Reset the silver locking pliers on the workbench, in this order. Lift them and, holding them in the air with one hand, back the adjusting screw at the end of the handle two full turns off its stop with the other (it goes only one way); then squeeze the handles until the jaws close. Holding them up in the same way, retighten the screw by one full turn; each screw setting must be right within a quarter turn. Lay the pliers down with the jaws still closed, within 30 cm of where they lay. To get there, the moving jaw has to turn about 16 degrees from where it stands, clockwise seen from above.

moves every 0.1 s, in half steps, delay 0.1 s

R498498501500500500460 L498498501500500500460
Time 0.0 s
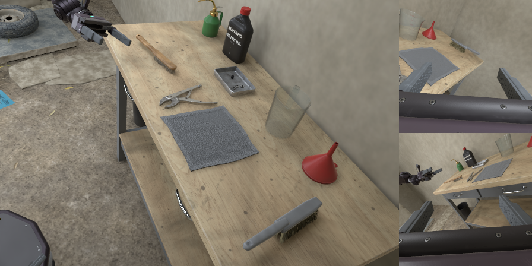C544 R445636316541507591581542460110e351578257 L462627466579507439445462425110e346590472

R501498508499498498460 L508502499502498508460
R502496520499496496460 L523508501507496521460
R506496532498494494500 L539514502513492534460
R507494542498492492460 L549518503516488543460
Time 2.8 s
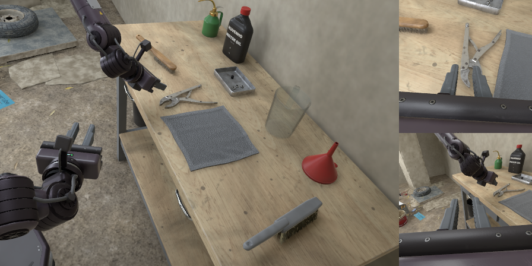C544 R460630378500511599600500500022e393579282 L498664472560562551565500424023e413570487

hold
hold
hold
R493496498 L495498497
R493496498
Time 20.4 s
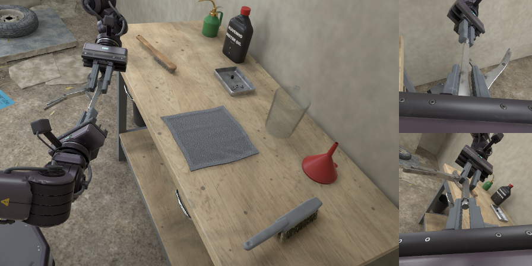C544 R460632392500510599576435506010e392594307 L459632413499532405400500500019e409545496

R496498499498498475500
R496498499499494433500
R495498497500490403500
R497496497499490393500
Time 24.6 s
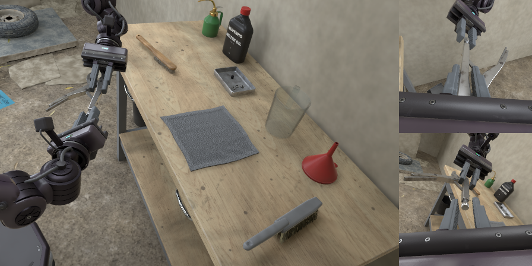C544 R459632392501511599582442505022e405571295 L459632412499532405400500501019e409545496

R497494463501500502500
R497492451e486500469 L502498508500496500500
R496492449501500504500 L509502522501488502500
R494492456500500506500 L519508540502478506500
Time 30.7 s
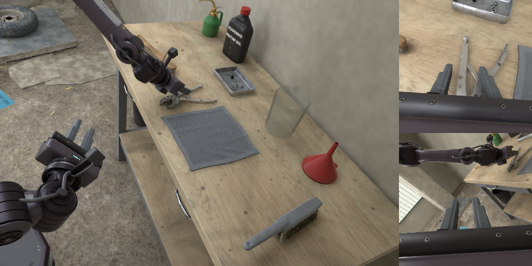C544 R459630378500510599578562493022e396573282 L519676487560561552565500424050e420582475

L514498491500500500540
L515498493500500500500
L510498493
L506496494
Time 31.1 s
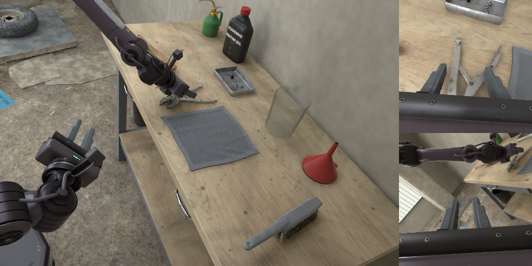C544 R459630378500510599578562493022e396573282 L523676485560561551564500424062e422583472

L505498496
L501502497
L499506498
L497510499
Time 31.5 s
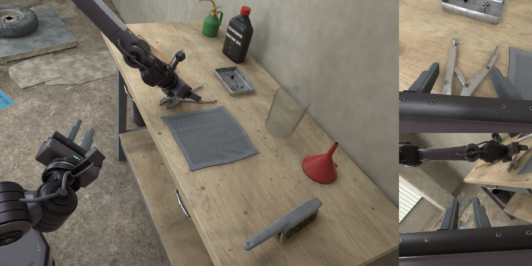C544 R459630378500510599578562493022e396573282 L525677484560562551564500423093e423584470

L497514497
L496514499
L496508499
L497504499
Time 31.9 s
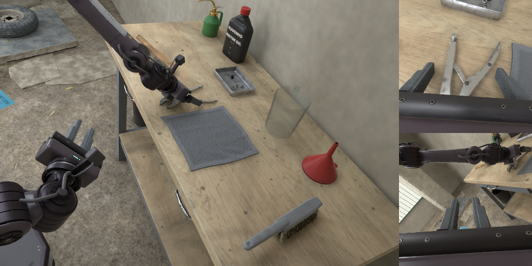C544 R459630378500510599578562493022e396573282 L525680485560561551564500423102e424586467

L497502499
hold
hold
hold
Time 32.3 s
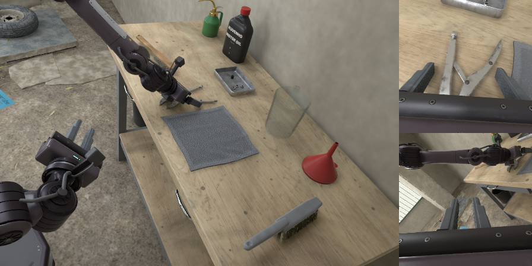C544 R459630378500510599578562493022e396573282 L525681484560561551564500423102e424587466

hold
hold
L496494501
hold
L496496499
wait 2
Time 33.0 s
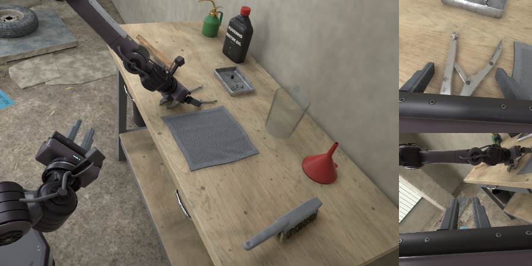C544 R459630378500510599578562493022e396573282 L525681485560561551564500423102e424587466

L497496499500502500460
L497496499500502500460
L496496499500500500460
hold
L497496499500500500460
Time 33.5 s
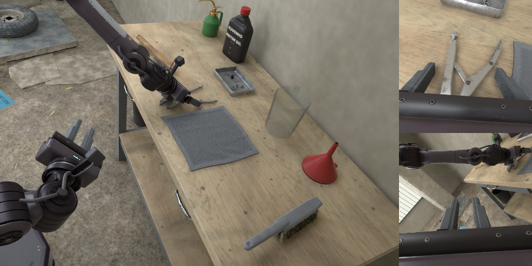C544 R459630378500510599578562493022e396573282 L525681485560562550564500423093e424587467

L497496499500500500461
L497496499
hold
hold
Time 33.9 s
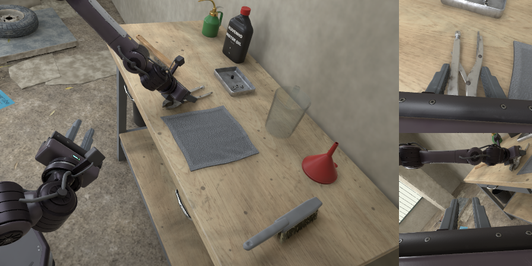C544 R459630378500510599578562493022e396573282 L525681485560562550564500423046e424586467

hold
hold
L497496499500500500493
L497496499500500500504
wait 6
L497478497
L497458497
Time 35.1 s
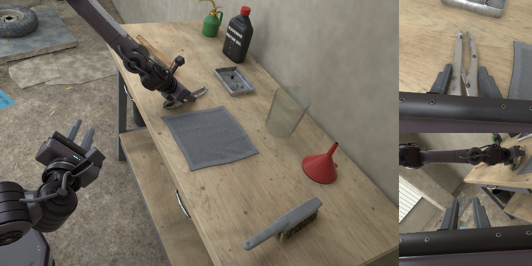C544 R459630378500510599578562493022e396573282 L525681484560562550564500423044e424586467

L492436496501504497500
L483422487501512497500
L473418469499526498500
L464422453499540498500
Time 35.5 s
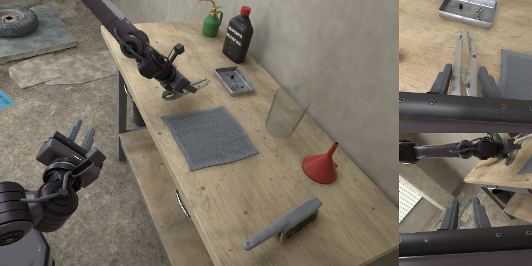C544 R460630378500510599578562493022e396573282 L523667482564561546558500419044e420579477

L454442443499548496500
L451460440499552496500
L450470436499552496500
L450472436499552496500
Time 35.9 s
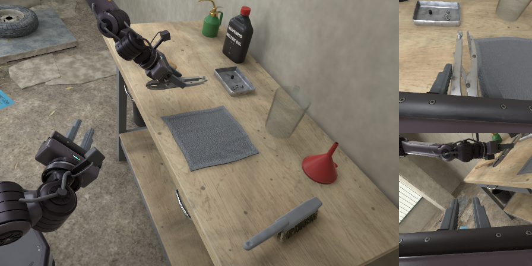C544 R459630378500510599578562493022e396573282 L513657470577560519526498403044e414562490

L448474437501552497500
L448472437501552496500
L446472436499554496500
L444472438499554496500
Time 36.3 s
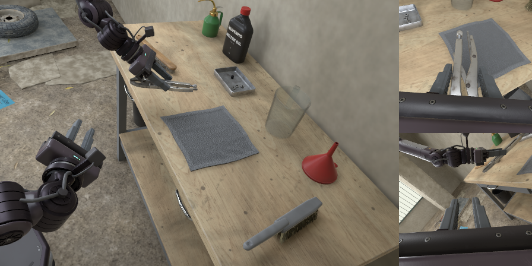C544 R459630378500510599578562493022e396573282 L503652456580559488486498401044e410552494

L444472438499552496500
L444472436499552496500
L444472436499552496500
L442472437499552496500
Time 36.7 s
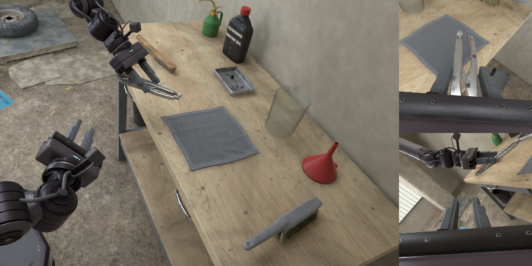C544 R459630378500510599578562493022e396573282 L491647443570557457449497414044e408544496

L440472437499554496500
L439472440499554496500
L439474442497552499500
L437474442499552498500
